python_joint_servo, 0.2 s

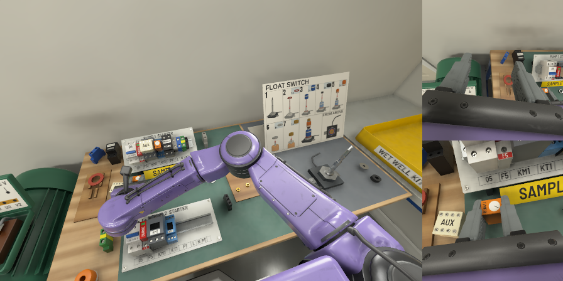R joints 91 -12 69 86 4 103 80, 511 147 43, 83 -3 -56, -3 -100 1, 27. L joints 142 87 73 102 70 87 -20, 534 447 367, 75 -15 -64, -20 -98 0, 64. Torso joints 721. Base. Camera 128 -22 588, 67 -19 -72, -28 -96 0
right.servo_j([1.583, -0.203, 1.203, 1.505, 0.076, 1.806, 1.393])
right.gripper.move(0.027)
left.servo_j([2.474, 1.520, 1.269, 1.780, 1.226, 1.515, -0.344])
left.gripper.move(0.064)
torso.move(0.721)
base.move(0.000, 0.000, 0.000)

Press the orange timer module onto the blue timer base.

right.servo_j([1.673, -0.166, 1.265, 1.584, 0.123, 1.852, 1.340])
right.gripper.move(0.000)
left.servo_j([2.475, 1.521, 1.269, 1.782, 1.225, 1.517, -0.344])
base.move(0.000, 0.000, 0.001)
